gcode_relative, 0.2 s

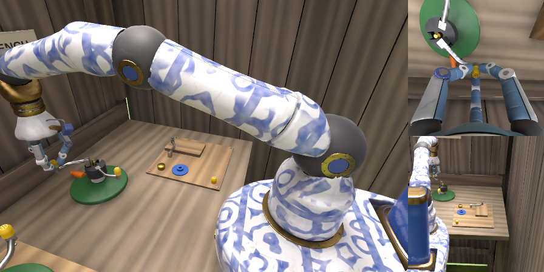R 688 12 129, -3 1 -100, 49 87 0, 13, tips 0 -14 146, 12 7 146, -13 7 147. Base. Camera 189 354 506, 21 -83 -52, -97 -26 3

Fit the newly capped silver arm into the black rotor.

G91 G1 X0.5 Y0.0 Z-5.3 A0.0 B0.0 C0.0 S0.0
M100 (middle) 0.5 -0.1 -1.1
